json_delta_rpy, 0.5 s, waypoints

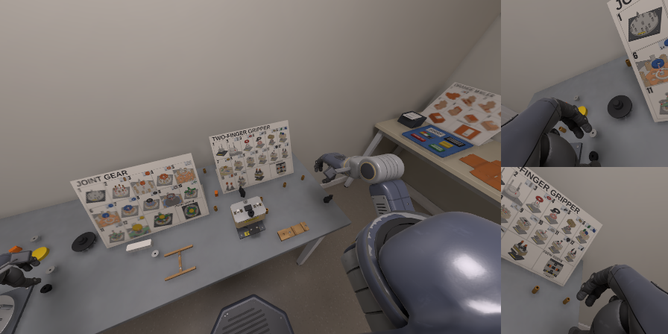R 411 -428 248, 18 -3 -98, 97 -17 18, 35, tips 15 22 124, 24 72 126, 6 72 125, -10 40 66, -21 39 60. L 423 509 180, 9 4 -100, -87 -48 -10, 38, tips 15 -20 125, 24 -74 126, 6 -74 126, -10 -41 66, -22 -39 60. Base. Head -20 46. Camera 108 -28 726, 65 -24 -72, -34 -94 0

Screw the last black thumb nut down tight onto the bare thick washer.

{"right": {"position": {"x": -5.5, "y": -13.4, "z": 4.6}, "rotation": {"roll": 0.2, "pitch": 0.3, "yaw": -0.2}, "thumb": {"thumb_x": -0.1, "thumb_y": 0.4, "thumb_z": 0.2}, "ring": {"ring_x": 0.0, "ring_y": -0.1, "ring_z": 0.0}, "little": {"little_x": 0.6, "little_y": 0.1, "little_z": -0.7}}, "left": {"position": {"x": 24.4, "y": 96.8, "z": -129.7}, "rotation": {"roll": -2.0, "pitch": 5.2, "yaw": 24.9}, "thumb": {"thumb_x": 0.1, "thumb_y": 0.2, "thumb_z": 0.0}, "index": {"index_x": 0.0, "index_y": -0.1, "index_z": 0.0}, "middle": {"middle_x": 0.0, "middle_y": -0.1, "middle_z": 0.0}, "ring": {"ring_x": 0.0, "ring_y": 0.0, "ring_z": -0.4}, "little": {"little_x": 0.1, "little_y": 0.0, "little_z": 0.1}}, "base": {"forward": 0.0, "left": -0.2, "turn_left": 0.0}}
